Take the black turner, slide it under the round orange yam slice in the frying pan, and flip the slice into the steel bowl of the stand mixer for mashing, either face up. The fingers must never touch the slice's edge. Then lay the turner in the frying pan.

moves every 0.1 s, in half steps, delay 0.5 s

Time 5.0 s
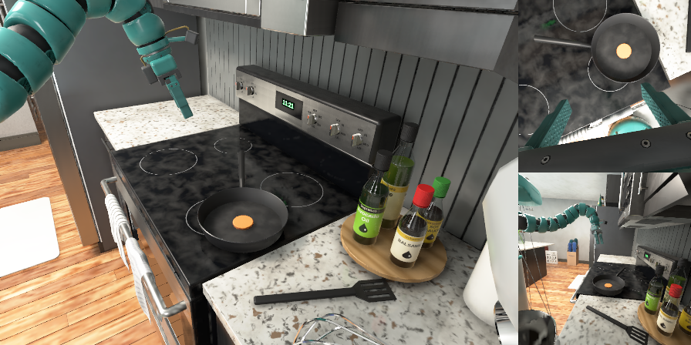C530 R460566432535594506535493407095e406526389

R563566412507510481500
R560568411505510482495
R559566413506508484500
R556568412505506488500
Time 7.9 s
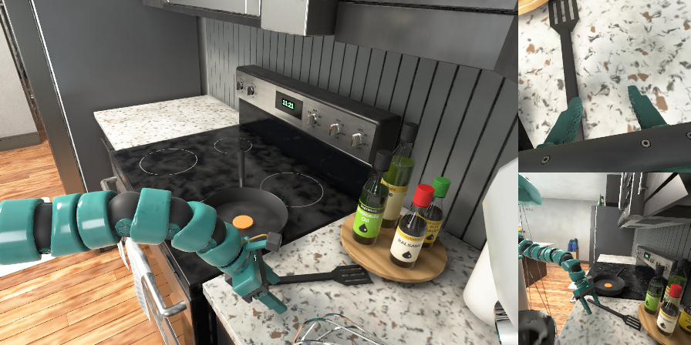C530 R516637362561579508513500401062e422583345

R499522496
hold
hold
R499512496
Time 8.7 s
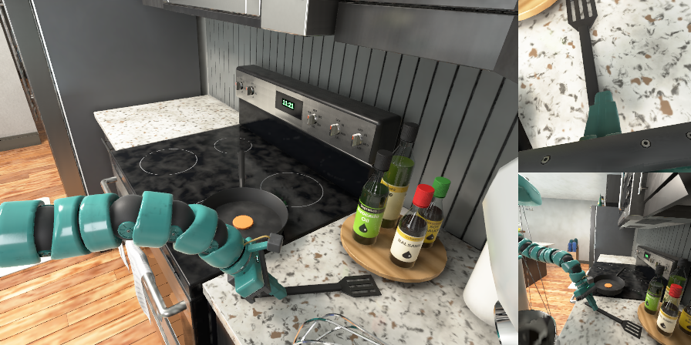C530 R517637362563577509513501401000e423583345

R463484508500500500540
R461492509
R462496506498502501515
R472496504
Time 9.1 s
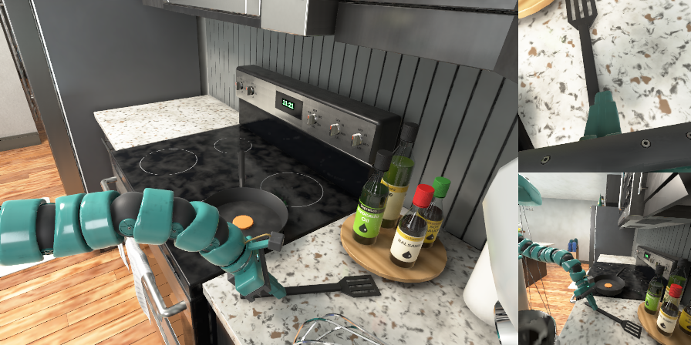C530 R516635362561579508513500401018e421582346

R480496502
R488500501
hold
R498500499
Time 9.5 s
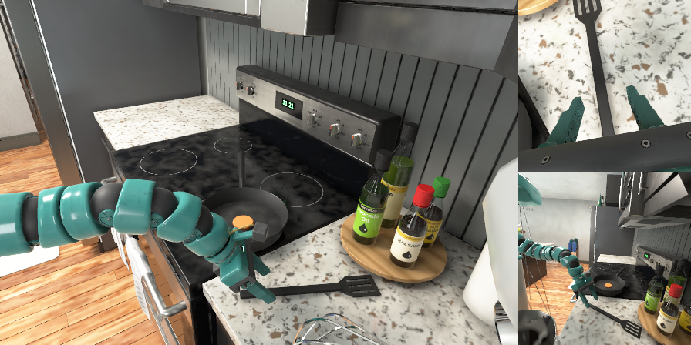C530 R508632364561579508512500401069e413583351

hold
hold
hold
hold
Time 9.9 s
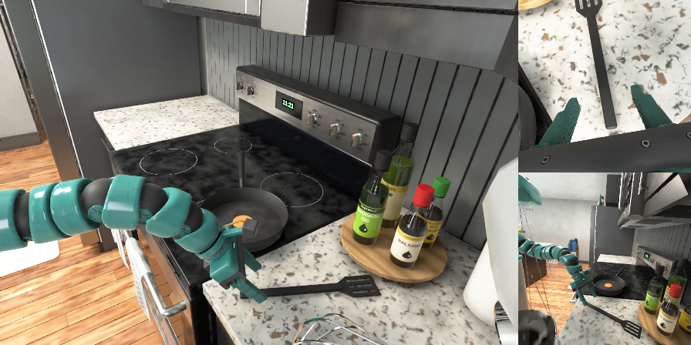C530 R505632364561579507512500401069e410583353

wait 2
R506510498502500499497
R512522499502500499492
R515530500
R516532500500500500490
R514524498
R508514500
R503504497
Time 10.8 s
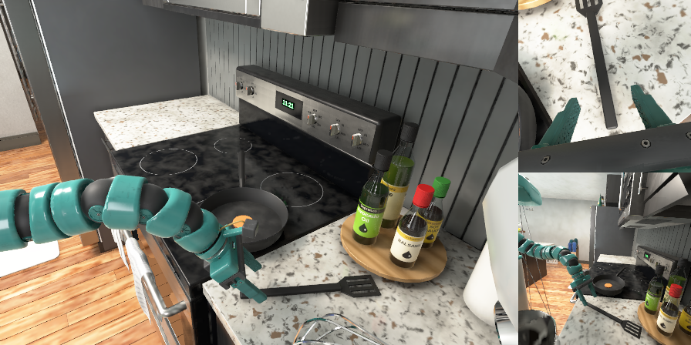C530 R506633364562578508512500401069e412584352

hold
R501502498500500500460
R501502498500500500460
R501502496500500500460
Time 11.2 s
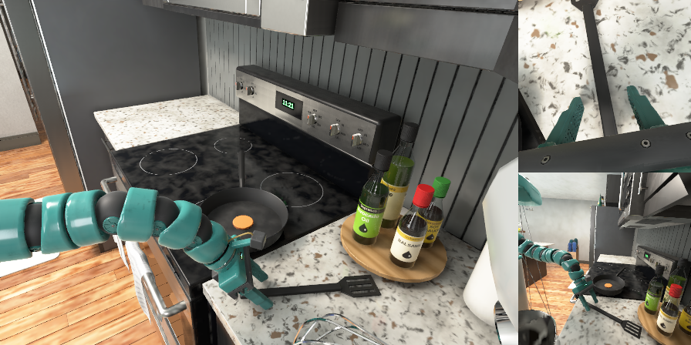C530 R509640365561579507512500401059e415586349

hold
hold
hold
hold
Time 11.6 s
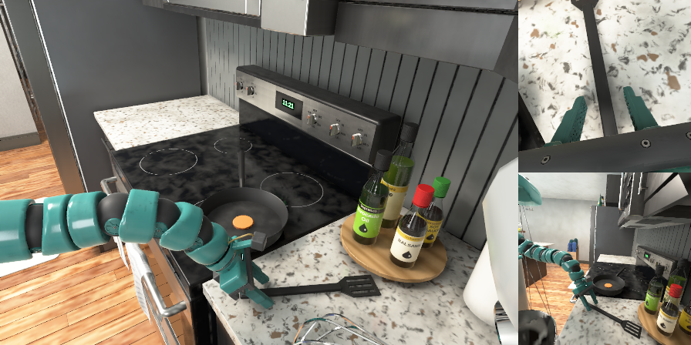C530 R509640365561579507512500401040e415586349

hold
hold
hold
R493502498
